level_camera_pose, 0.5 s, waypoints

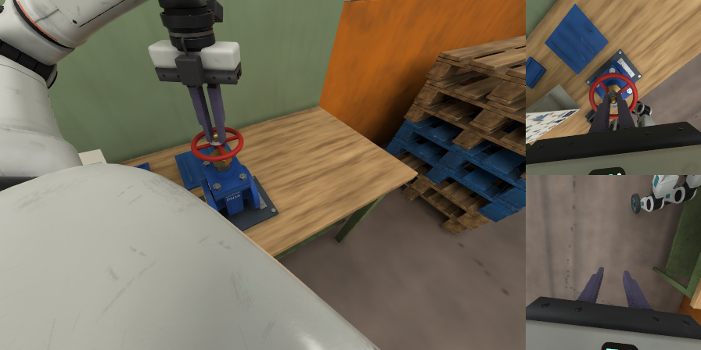R 650 197 -219, 0 100 0, -44 0 90, 45. L -104 234 322, 0 100 -1, 100 0 -10, 16. Base. Head 40 49. Camera 1325, 0 75 66, 100 0 0
R663549195500600500456500590045 L474558331500600499600500490016 B500500500 E500500

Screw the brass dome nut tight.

L474558330499600500595500468000
